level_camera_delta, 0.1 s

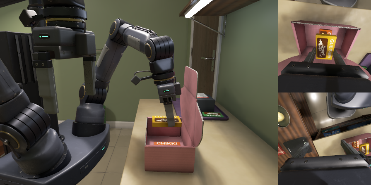R -125 89 338, 0 100 0, 27 0 96, 110. L 97 224 557, 17 99 -1, 6 0 100, 57. Base. Camera 341, 0 24 97, 100 1 0

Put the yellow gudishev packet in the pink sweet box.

R500500500500500500500 L505530500500500500498 B500500500
